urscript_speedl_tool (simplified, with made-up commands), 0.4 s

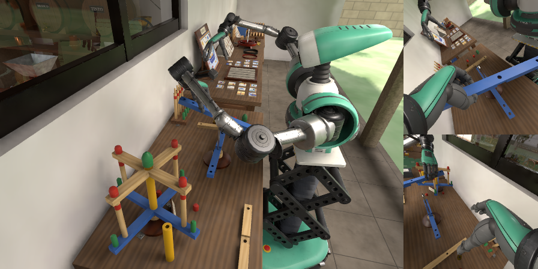R 88 355 1245, 12 91 -39, -90 -7 -43, 96, tips 15 -12 123, 21 106 124, 4 106 125, -13 107 122, -28 104 102. L 19 431 828, 17 99 -1, -32 5 -95, 24, tips 15 -30 123, 20 -69 125, 4 -69 125, -12 -68 122, -27 -67 109. Base. Camera 774, 1 56 83, 100 -2 0

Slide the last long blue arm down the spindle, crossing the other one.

right: speedl(in_tool([0.000, 0.000, 0.000, 0.00, 0.00, 0.00]), a=5)
right: rq_move(0)
right: set_thumb([0.000, 0.000, 0.000])
right: set_index([0.000, 0.000, 0.000])
right: set_middle([0.000, 0.000, 0.000])
right: set_ring([0.000, 0.000, 0.000])
right: set_little([0.000, 0.000, 0.000])
left: speedl(in_tool([-0.085, -0.186, 0.022, -0.02, -0.06, 0.02]), a=5)
left: rq_move(230)
left: set_thumb([0.000, 0.000, 0.000])
left: set_index([0.000, 0.000, 0.000])
left: set_middle([0.000, 0.000, 0.000])
left: set_ring([0.000, 0.000, 0.000])
left: set_little([0.000, 0.000, 0.000])
set_base([0.000, 0.000, 0.000])
